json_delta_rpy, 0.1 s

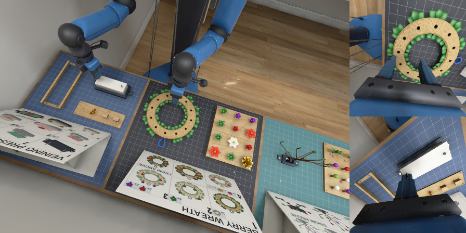R 470 -170 89, -1 1 -100, 15 99 0, 3. L 368 193 98, 0 0 -100, 98 22 0, 60. Base. Camera 693 300 758, -33 -9 -94, -50 86 9

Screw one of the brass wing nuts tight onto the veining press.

{"right": {"position": {"x": 0.2, "y": -0.4, "z": -1.4}, "rotation": {"roll": -0.2, "pitch": -0.1, "yaw": -4.0}, "grip": 0.00}}
